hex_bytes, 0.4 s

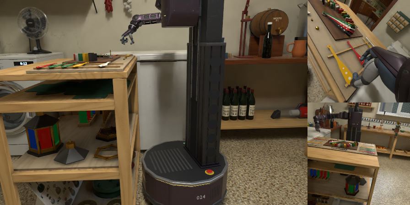R -188 25 1658, 6 99 -13, -90 0 -44, 25, tips 14 13 90, 13 65 91, 5 36 62, -8 34 55, -18 32 50. Base. Camera 944, -1 27 96, 100 2 0

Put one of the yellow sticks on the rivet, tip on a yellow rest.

8068087FF800800800AFD8008008008008008008008008008008008008008008007E87D07AB
